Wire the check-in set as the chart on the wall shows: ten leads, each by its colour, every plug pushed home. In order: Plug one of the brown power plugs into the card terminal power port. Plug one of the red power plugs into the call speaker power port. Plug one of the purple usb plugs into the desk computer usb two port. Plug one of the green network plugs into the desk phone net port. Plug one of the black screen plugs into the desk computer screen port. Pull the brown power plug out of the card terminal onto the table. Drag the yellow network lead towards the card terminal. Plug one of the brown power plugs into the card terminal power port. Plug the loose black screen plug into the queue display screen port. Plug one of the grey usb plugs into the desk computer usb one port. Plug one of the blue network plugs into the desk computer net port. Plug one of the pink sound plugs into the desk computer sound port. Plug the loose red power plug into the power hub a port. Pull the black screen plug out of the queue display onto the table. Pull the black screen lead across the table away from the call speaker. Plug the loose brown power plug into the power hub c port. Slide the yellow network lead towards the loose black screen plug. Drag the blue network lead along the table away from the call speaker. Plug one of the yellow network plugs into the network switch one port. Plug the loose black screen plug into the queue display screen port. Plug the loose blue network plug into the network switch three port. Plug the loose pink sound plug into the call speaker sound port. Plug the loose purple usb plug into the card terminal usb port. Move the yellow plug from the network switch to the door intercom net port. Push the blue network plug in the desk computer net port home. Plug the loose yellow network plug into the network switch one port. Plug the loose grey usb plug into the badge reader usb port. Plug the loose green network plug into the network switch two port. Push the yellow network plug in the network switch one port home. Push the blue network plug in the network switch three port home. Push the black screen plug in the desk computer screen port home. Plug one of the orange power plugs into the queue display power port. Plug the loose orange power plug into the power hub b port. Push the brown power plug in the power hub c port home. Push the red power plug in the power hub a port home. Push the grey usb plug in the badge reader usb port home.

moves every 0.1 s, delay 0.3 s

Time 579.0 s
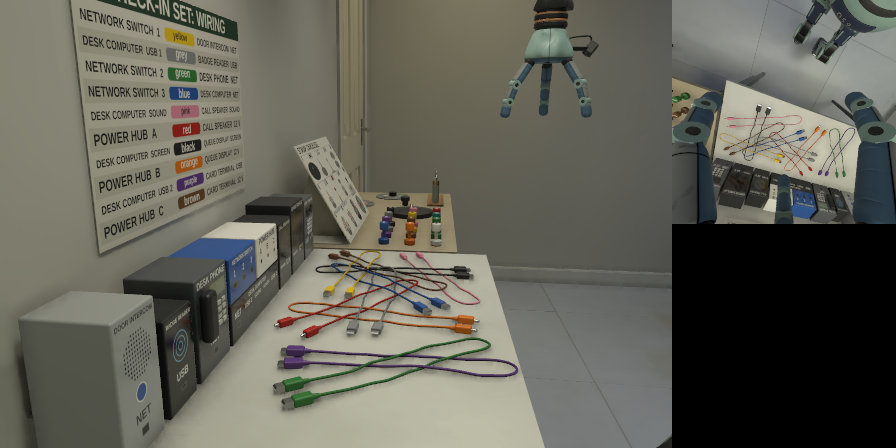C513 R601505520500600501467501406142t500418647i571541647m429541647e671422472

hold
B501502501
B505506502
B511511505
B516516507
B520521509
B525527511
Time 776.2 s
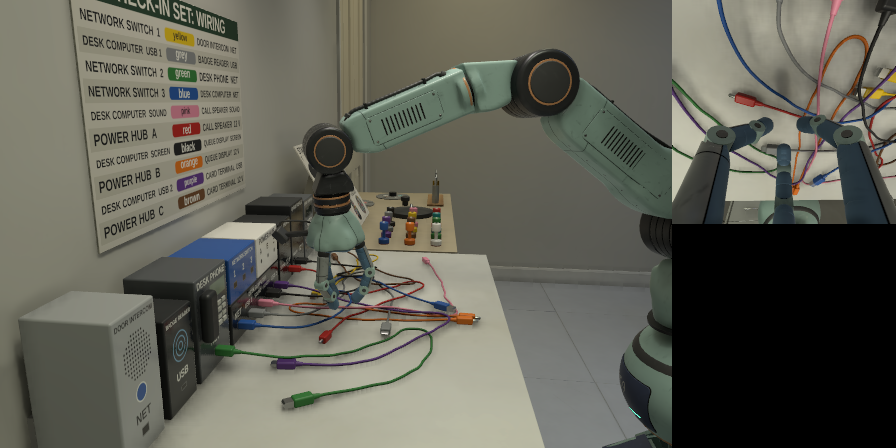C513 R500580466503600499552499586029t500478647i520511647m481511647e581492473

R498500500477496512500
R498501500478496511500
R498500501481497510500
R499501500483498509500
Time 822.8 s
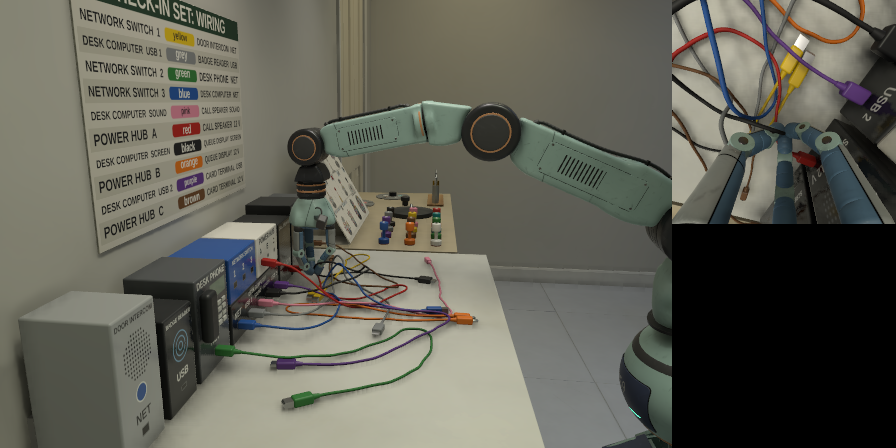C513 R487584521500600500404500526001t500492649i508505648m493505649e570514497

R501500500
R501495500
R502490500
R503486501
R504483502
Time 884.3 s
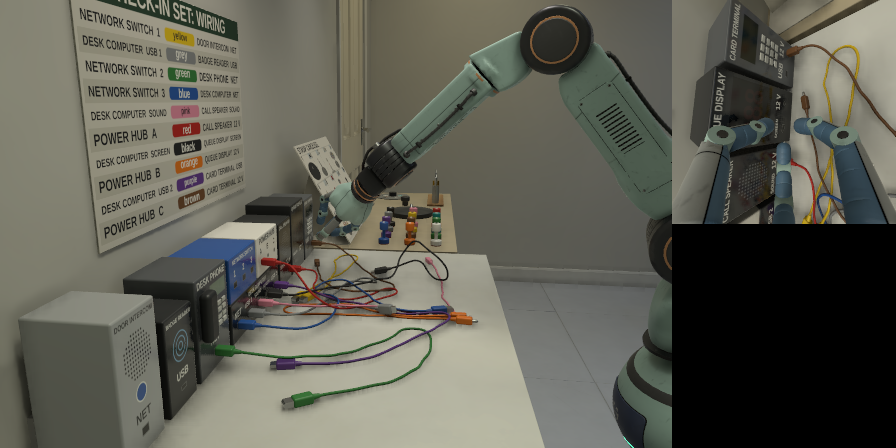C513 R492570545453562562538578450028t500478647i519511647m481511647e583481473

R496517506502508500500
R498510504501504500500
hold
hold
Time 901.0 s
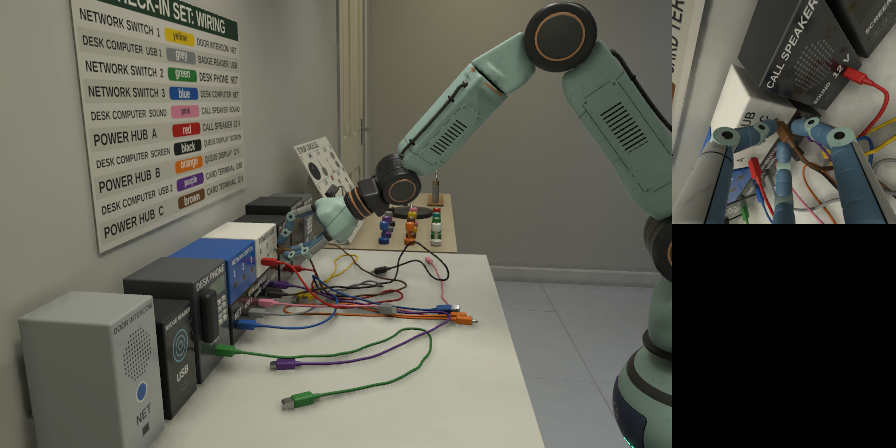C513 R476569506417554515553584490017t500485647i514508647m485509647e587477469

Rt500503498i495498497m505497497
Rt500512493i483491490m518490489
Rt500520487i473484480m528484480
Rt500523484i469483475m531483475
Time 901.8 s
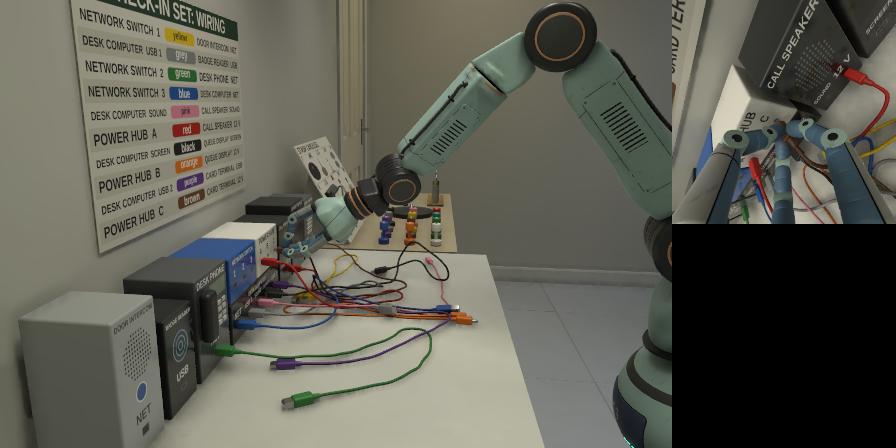C513 R475568506417554515553584490005t500493645i511505646m489505646e587477469

hold
hold
hold
Ri469486476m531486476
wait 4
R500499500t500522486i466485472m535485472
R499498500t500523483i464484468m537484468
R498498500t500523483m537483467
R498500500t500522484i463483467
R497501500t500521486
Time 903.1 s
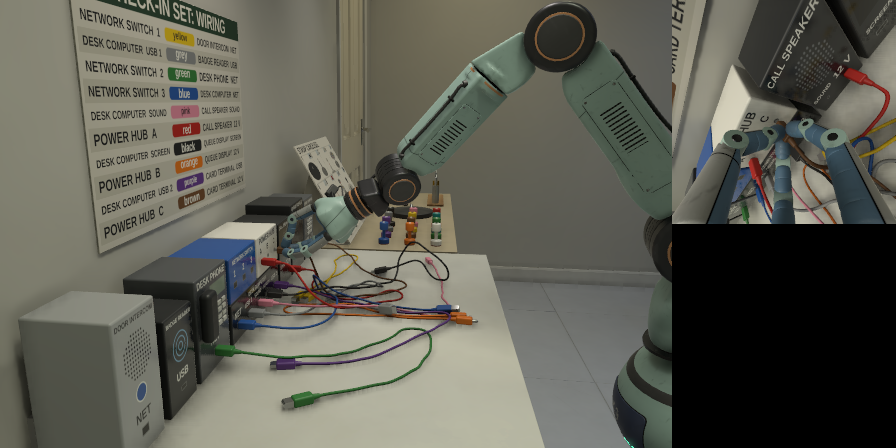C513 R475568506417554515553584490005t500494644i511505646m489506646e587477469

R496501501
R495501502
R495501502t500520486i463483466m538483466
R494500501
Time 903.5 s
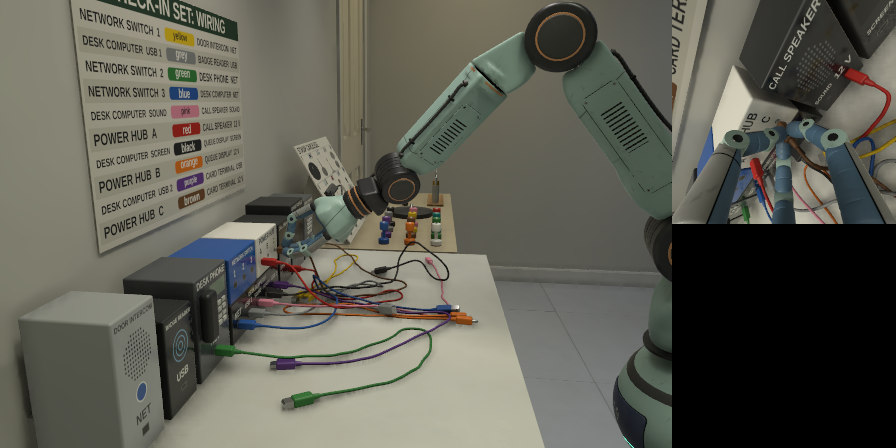C513 R475568506417554515553584490004t500496643i511506646m489506646e587477470

R493500501t500518488i462483466
R493501500i462484466m537482467
R492502500
R492502501
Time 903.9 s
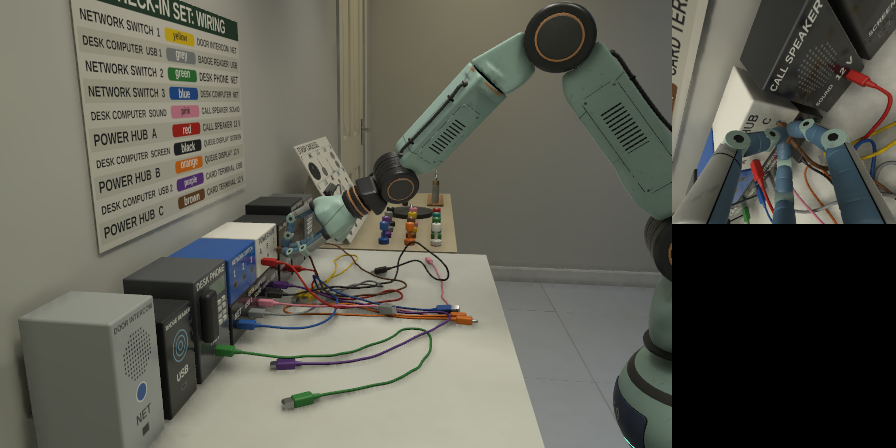C513 R474568506417554515553584490003t500497643i511506646m489507646e586478470

R491502502
R491502502t500516490i462485467
R492502502t500515490i461485466
R492501502t500520484i465481469m535479468
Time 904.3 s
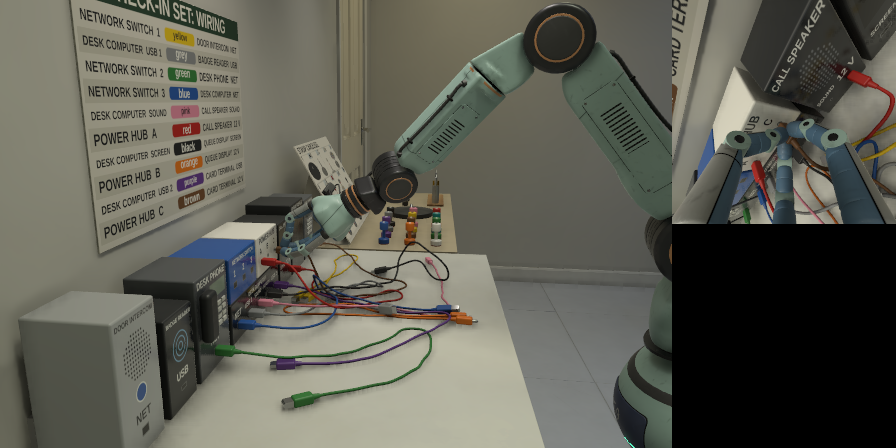C513 R474568506417554515553584490003t500498642i511506646m489507646e586478470

R492501501
R492502500
R494504500t500517488i465484470m536484469
R494504501t500515489i466489471
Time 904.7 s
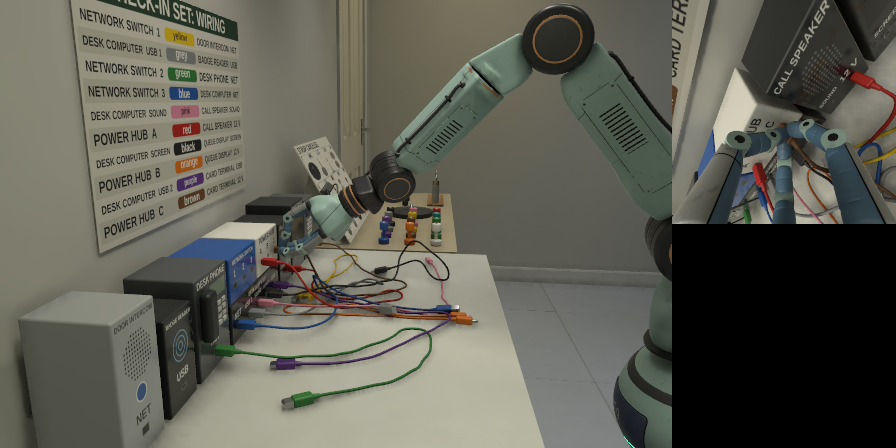C513 R472567507417554515553584490000t500500641i511503645m489504646e585478470

R495505501i466488472m534486471
R495505502
R496504502
R499504501
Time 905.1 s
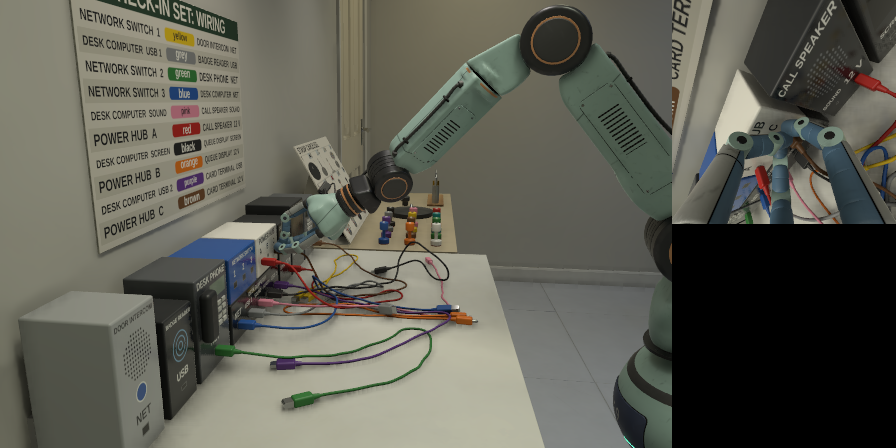C513 R472567507417554515553584490000t500503639i510499644m489500645e585479470

R502504500
R502504500t500514489i467488471
hold
hold
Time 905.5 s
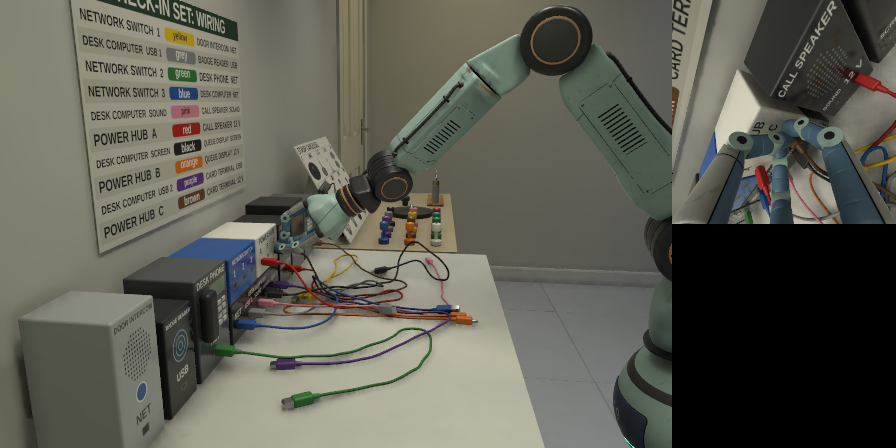C513 R472567507417554515553584490000t500503639i510499644m489500644e585478470

hold
R500500500500500500500
hold
hold
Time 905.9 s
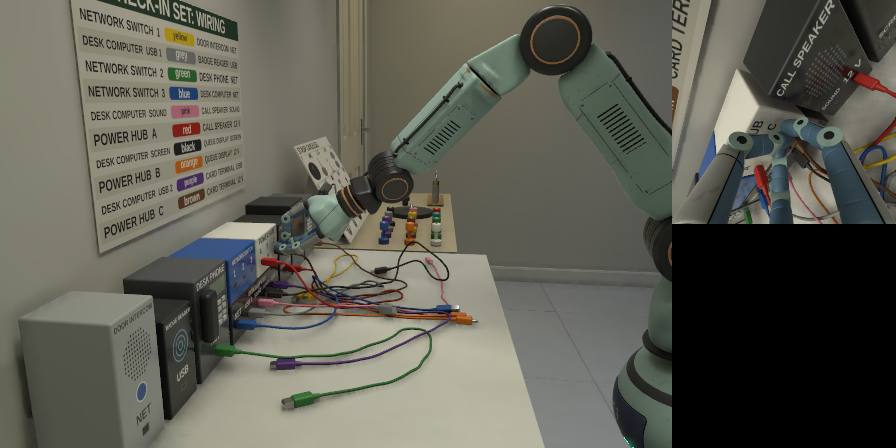C513 R472567507417554515553584490000t500502639i510498644m489499644e585478470

hold
hold
R500501500t500511491i469489474m531487473
R501502500t500499499i481496487m518494487
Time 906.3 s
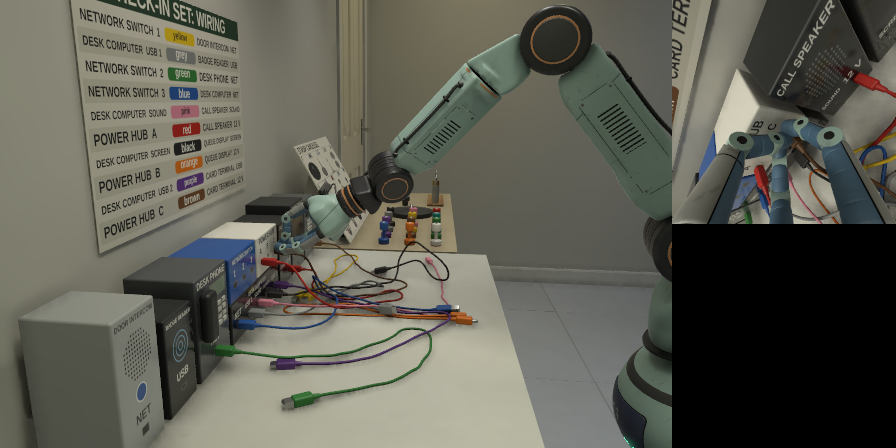C513 R472567507417554515553584490000t500503639i510498644m489499644e585478470

R502503500t500483506i500507499m499504499
Rt500476508i509512503m492512503
Rt500478508
Rm494510502
Rt500494502i503504501
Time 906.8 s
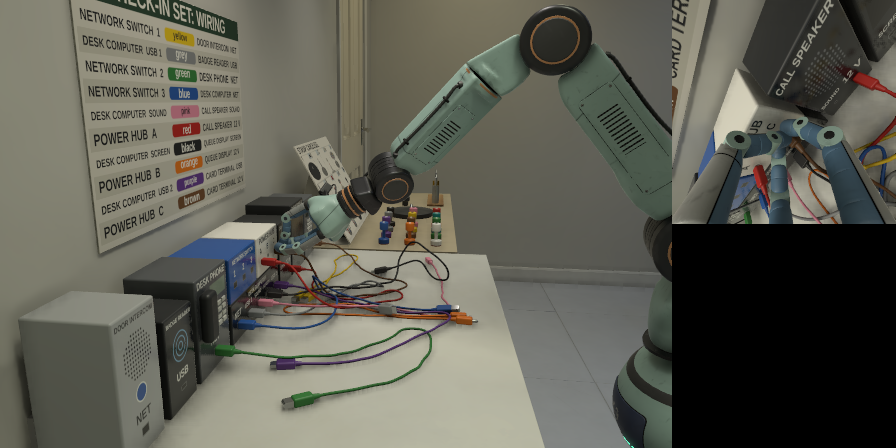C513 R472568507417554515553584490002t500498639i512499643m488499644e585478470

Rt500494502i501502500m499501500
Rt500493503
R499499500t500492503
R500499500t500491503
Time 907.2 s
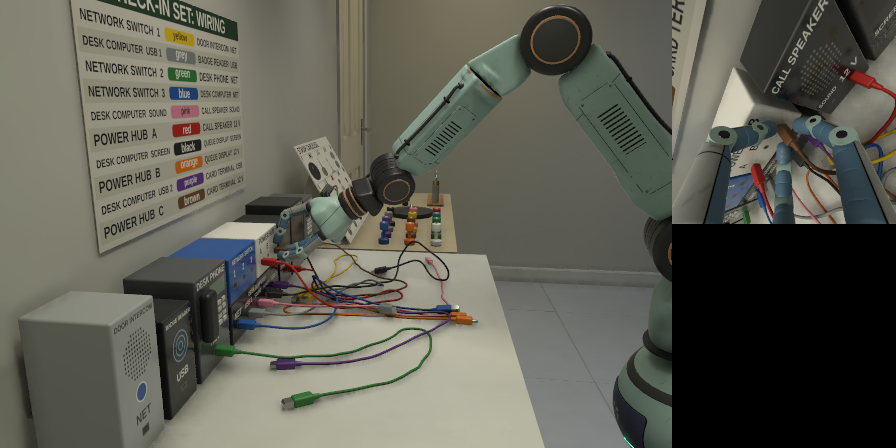C513 R473568507417554515553584490025t500483645i519511647m481511647e585478470

R502498499t500491503
R505497499t500491503
R508496499
R511493498
R513488498t500503499
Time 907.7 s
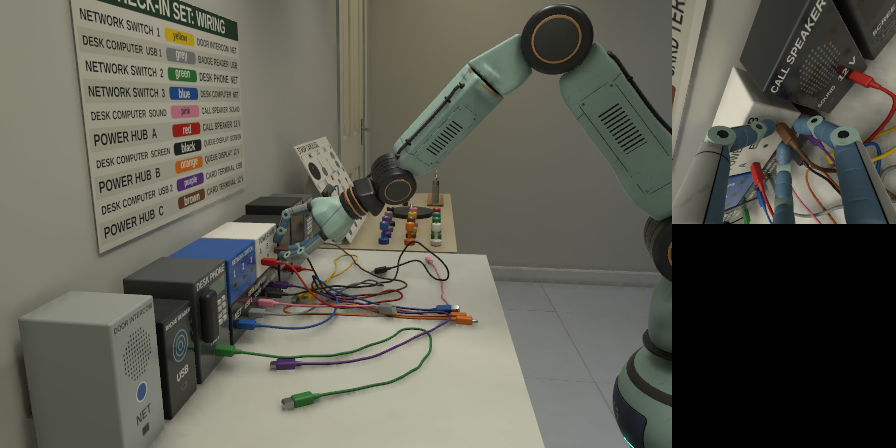C513 R474568506417554515553584490029t500476647i519511646m481511647e587478470

R514487498499502499500t500509499i496498500m504498500
R513488500495506499500t500509499
R511490503491511499500t500503498i498499499m502499499
R509492506487516498500t500506497i493496497m508496497
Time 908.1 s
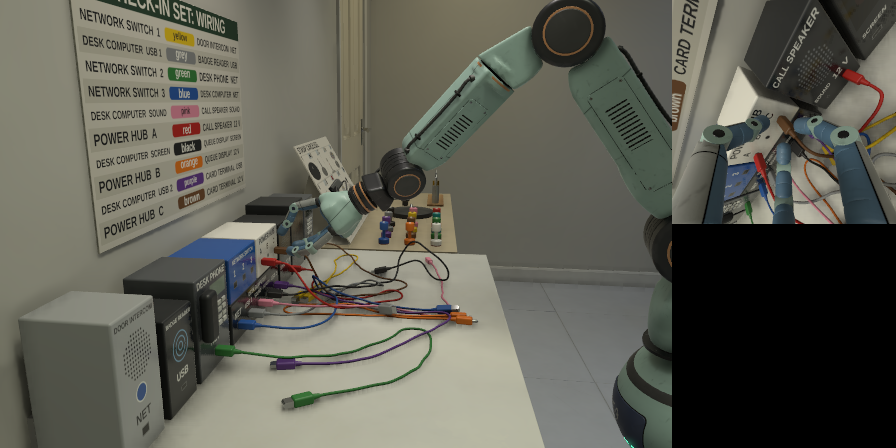C513 R479564506417554516553584490030t500475648i519511646m481511647e592474467

R508494506485520497500t500501500i499500500m501500500
R507495508484523498500t500501501
R506495509483524498500
R506496510483524498500
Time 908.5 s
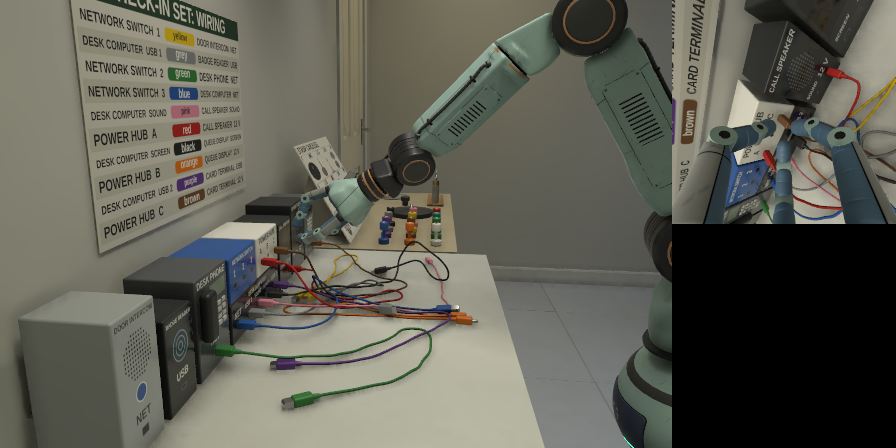C513 R484560507422558522550580467016t500483645i513508645m487508645e597471465

R506496511483525499500
R505497511483525500500
R505498512484525500500
R505499512484525500500
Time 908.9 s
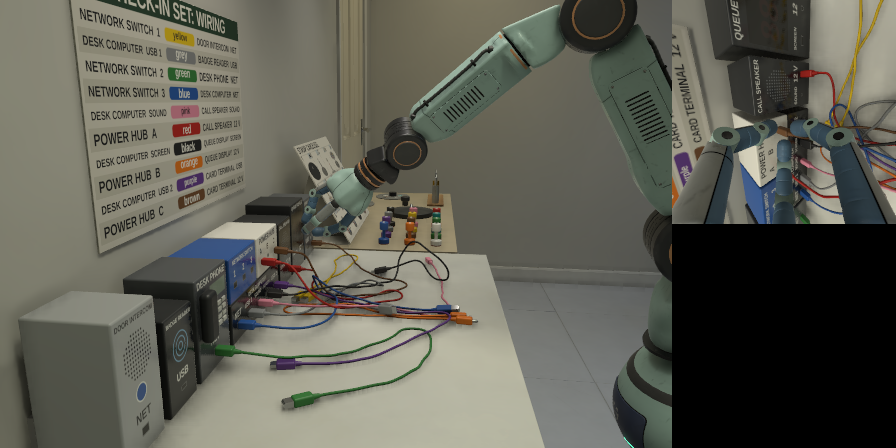C513 R487558512433567532533565432019t500483647i515509646m485509646e597471464

R504499512485525500500
R504499512485525500500
R504500512485526500500
R503501512486526500500
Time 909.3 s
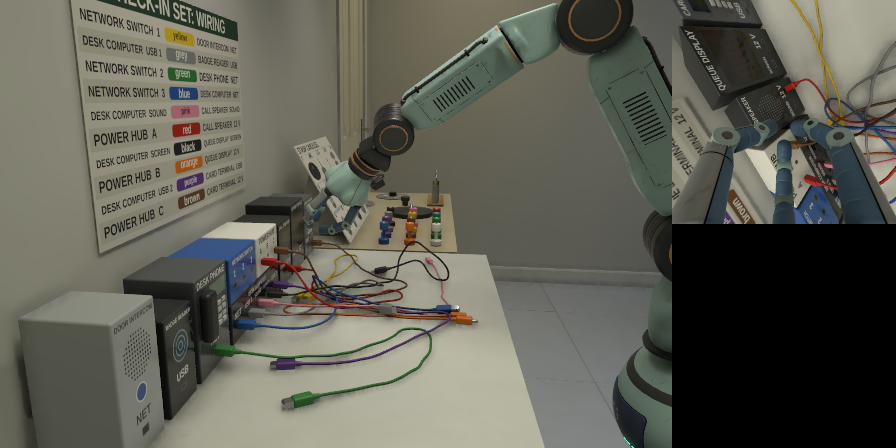C513 R490558517446576537502545411019t500483647i515509646m485509646e595472465

R503501512486526500500
R503502512486527500500
R503502512486527500500
R503503512487527500500
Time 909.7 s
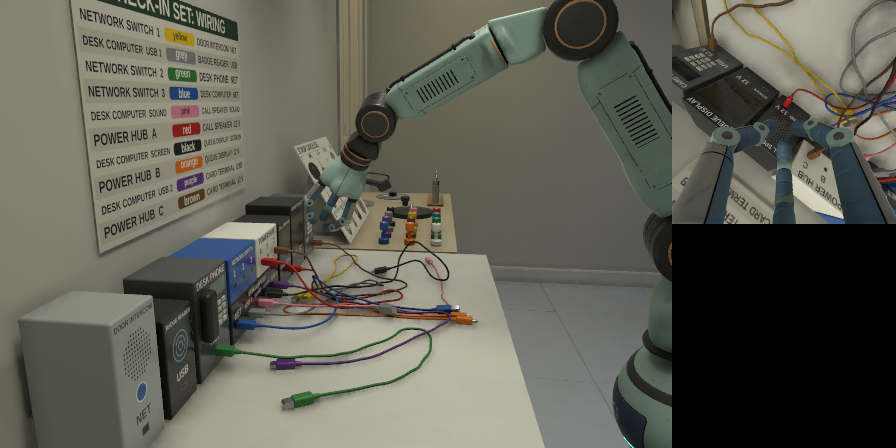C513 R492558522461584537466524409019t500483647i515509646m485509646e591475468

R503504512487526500500
R502504513487526499500
R502505513487527499500
R502506512488527499500
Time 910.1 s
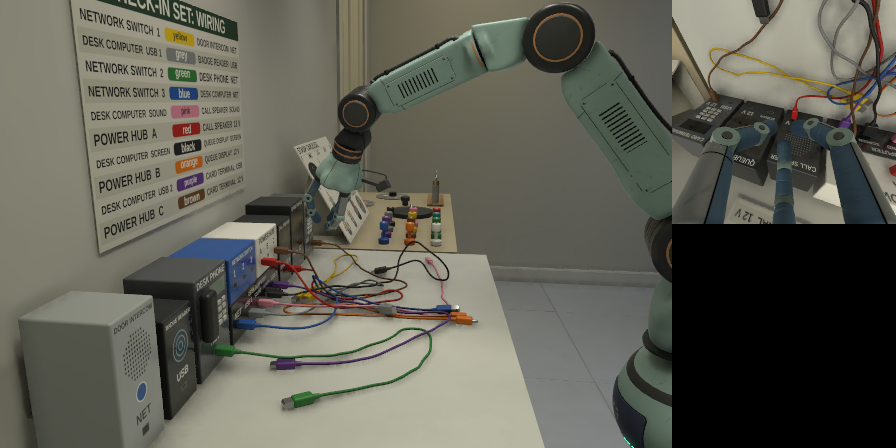C513 R494560527475591532432506427019t500483647i515509646m485509646e585479472

R503507512488527498500
R502509512488526498500
R502510511489525497500
R502510509490522497500
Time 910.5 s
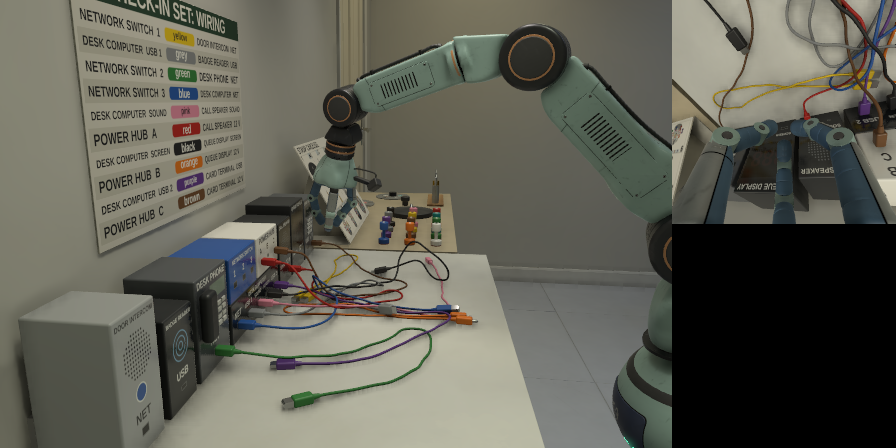C513 R495562532487597521408496461019t500483647i515509646m485509646e578487479

R501510508491520497500
R501511507492517497500
R501513505494513498500
R501515503496507498500
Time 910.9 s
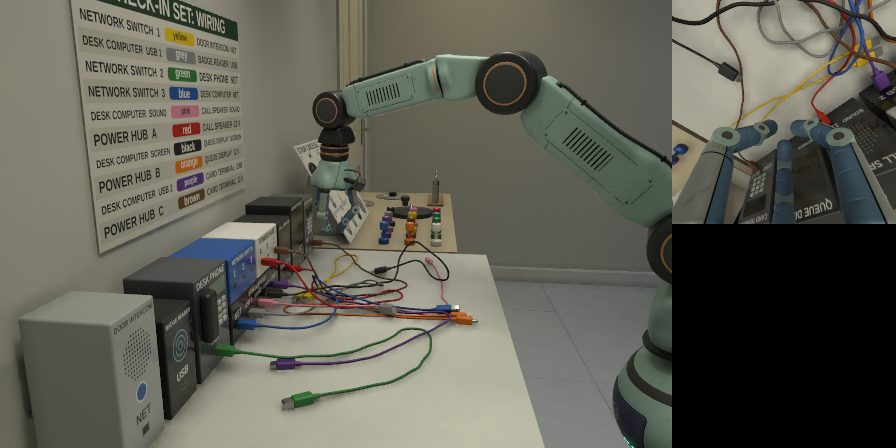C513 R497566536496600508400496497019t500483647i515509646m485509646e572496487

R501513502498503499500
R500507501
R500502500
hold
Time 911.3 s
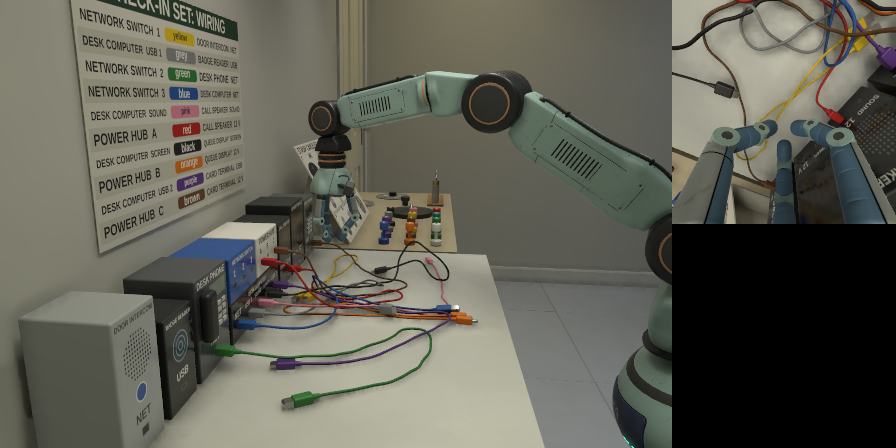C513 R497572538500600500401500514019t500483647i515509646m485509646e569502491

hold
R497501495
R495503490
R494508488
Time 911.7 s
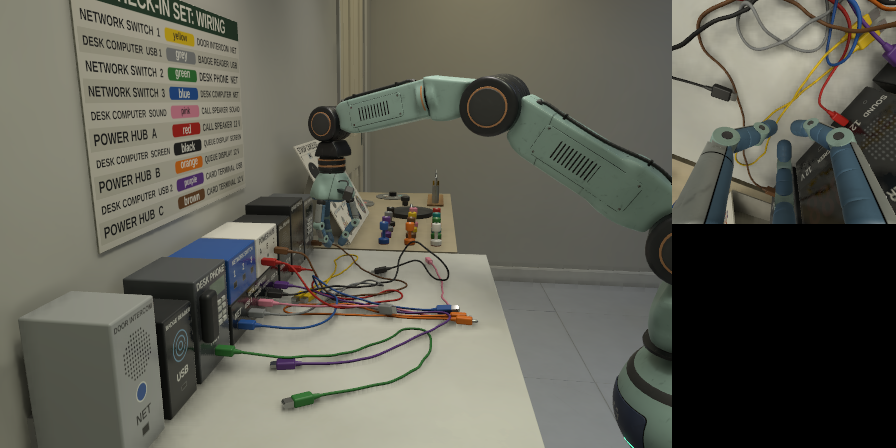C513 R497573538500600500401500514019t500483647i515509646m485509646e569502491

R493514489
R495518492
R498520496
R500519498
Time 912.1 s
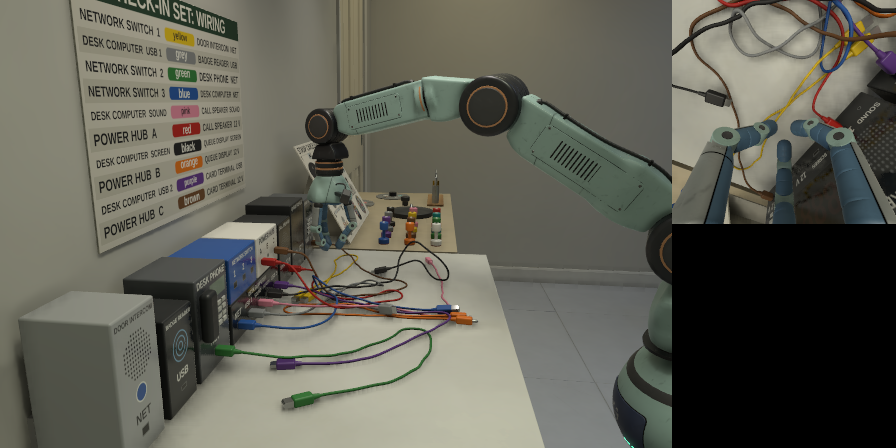C513 R495576534500600500401500514019t500483647i515509646m485509646e568503489

R500517499
R500514500
R500513500
R500511500
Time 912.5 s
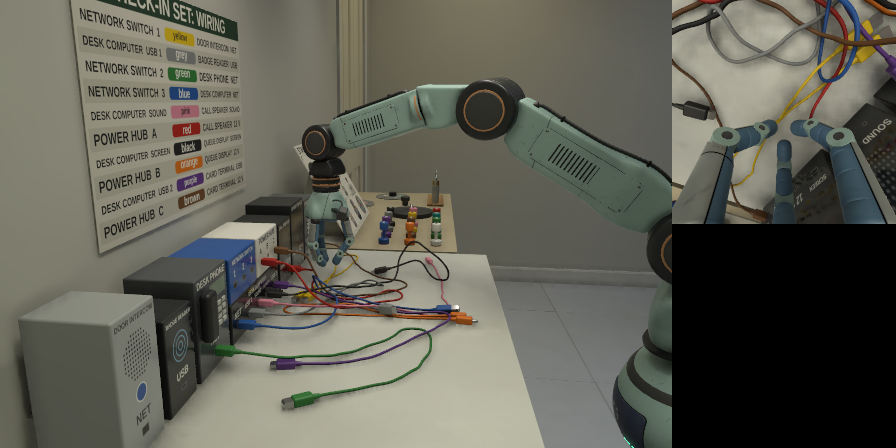C513 R494584532500600500401500514019t500483647i515509646m485509646e567504489

R500508500
R500506500
R500504500
hold
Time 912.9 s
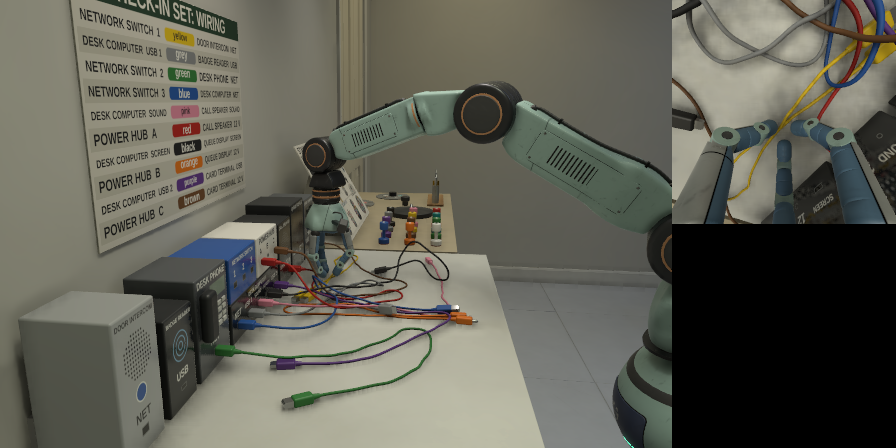C513 R494590532500600500401500514019t500483647i515509646m485509646e566505489

hold
Rt500505500i497497500m504498500
hold
R501501500t500505500i497497500m504497500
Rt500505500i496498500m504497500
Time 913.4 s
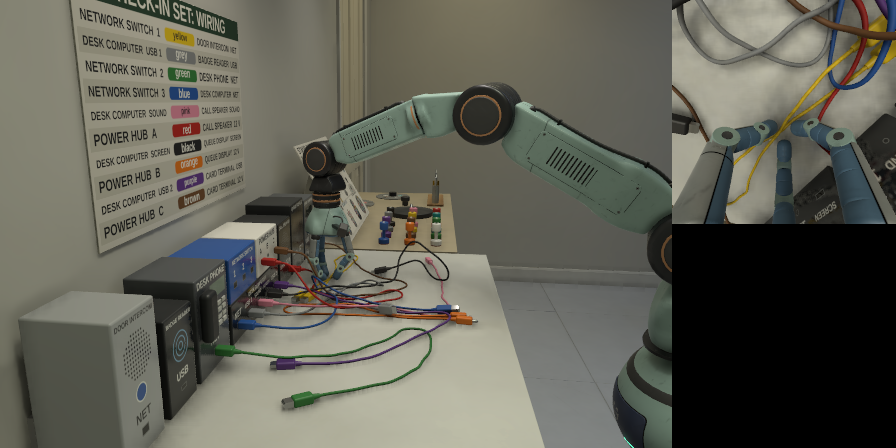C513 R494591532500600500401500514018t500483647i514509646m485509646e566506489

Rt500505500i496498500m504497500
Rt500505500i496498500m504497500
Rt500506500i495497500m505497500
Rt500507499i494497499m506497499
